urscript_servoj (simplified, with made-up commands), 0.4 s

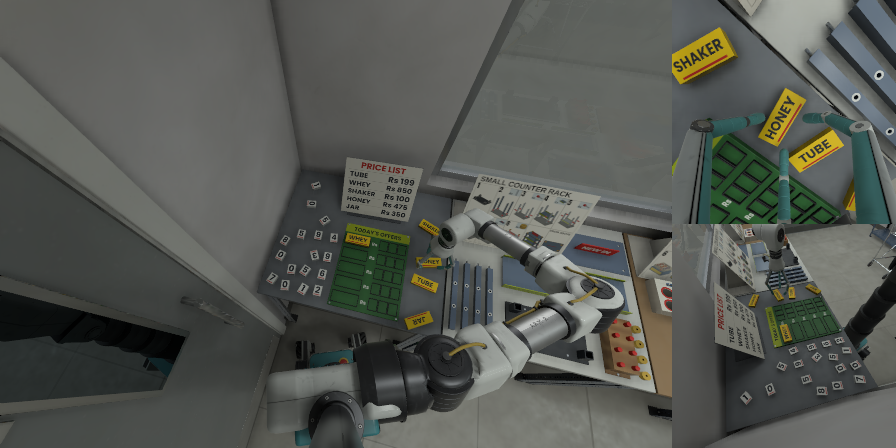R joints 68 80 -95 99 -99 64 32, 395 -429 42, 0 1 -100, -99 17 0, 66, tips 0 -40 199, 33 20 199, -34 20 199. Torso joints 449. Base. Camera 41 -20 1155, 45 -5 -89, -12 -99 -1
servoj([1.1877, 1.3905, -1.6665, 1.7338, -1.7308, 1.1114, 0.5545])
rq_move(159)
set_thumb([0.000, -0.040, 0.199])
set_index([0.033, 0.020, 0.199])
set_middle([-0.034, 0.020, 0.199])
set_torso([0.449])
set_base([0.000, 0.000, 0.0000])

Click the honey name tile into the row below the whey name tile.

servoj([1.1722, 1.3865, -1.6727, 1.7173, -1.7329, 1.0901, 0.5418])
rq_move(158)
set_base([0.000, 0.000, -0.0001])
